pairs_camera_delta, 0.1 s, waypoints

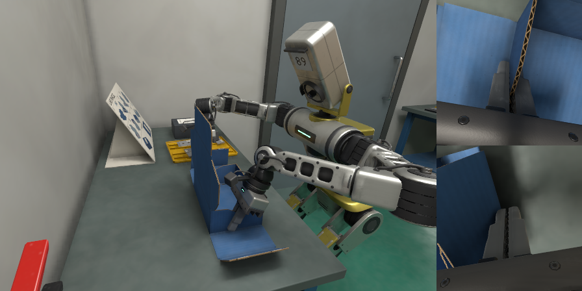R -38 62 928, 7 99 8, -26 -6 96, 2. L 36 211 652, -44 86 25, -28 -39 88, 3. Base. Camera 1269, 3 -92 -39

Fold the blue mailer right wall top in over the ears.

R: position x=+0 y=-14 z=-13 rotation rx=+2.1 ry=-0.6 rz=+0.2 grip=+8 | L: position x=+0 y=+12 z=+5 rotation rx=-0.2 ry=+0.3 rz=-1.0 grip=-3 | base forward=+0 left=+0 turn_left=+0.0
